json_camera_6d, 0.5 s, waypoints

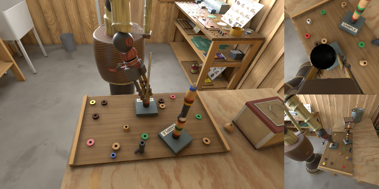R 17 6 746, 33 77 55, -34 64 -68, 41. Camera 622, 4 -72 -69
{"arm": {"position": [0.017, 0.006, 0.746], "rotation": [0.879, -0.034, -0.475, -0.345, 0.643, -0.684], "gripper": 0.041}}

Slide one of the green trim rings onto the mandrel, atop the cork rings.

{"arm": {"position": [-0.030, -0.022, 0.739], "rotation": [0.890, 0.006, -0.455, -0.353, 0.640, -0.683], "gripper": 0.046}}
